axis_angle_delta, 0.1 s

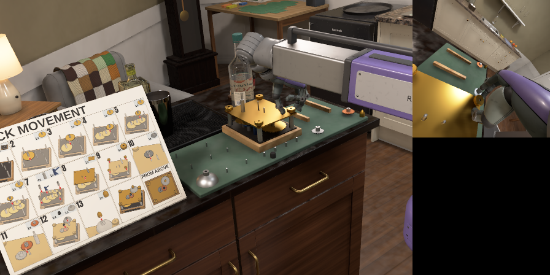R 648 213 101, -1 0 -100, 10 -99 0, 33, tips 14 24 122, 24 72 123, 7 72 123, -8 30 75, -18 31 67. Base. Camera -411 626 599, 88 -13 -45, -21 -97 -12

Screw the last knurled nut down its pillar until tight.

position: 0.0 0.0 0.0; gripper: 3.3; thumb: 0.0 0.0 0.0; index: 0.0 -0.1 0.0; middle: -0.1 0.0 0.0; ring: 0.0 0.1 0.2; little: 0.0 0.1 0.3
base: 0.0 0.0 0.0
